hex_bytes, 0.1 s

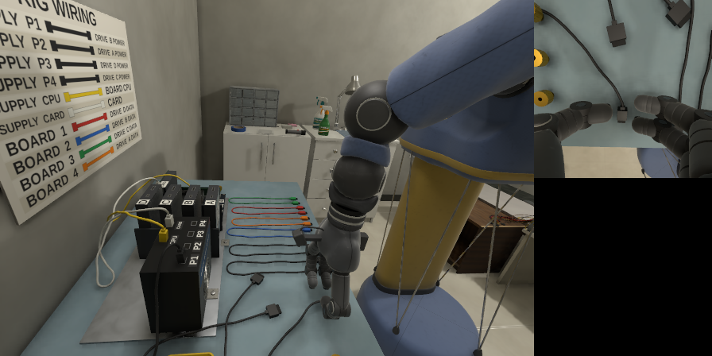R 139 401 341, -5 100 -1, -6 1 100, 25, tips 0 -24 159, 15 23 160, -15 23 160. Base. Camera 1231, 3 41 91, 100 -7 0

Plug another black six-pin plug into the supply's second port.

7FA801844800800800D7D800800800800800800800800800800800800
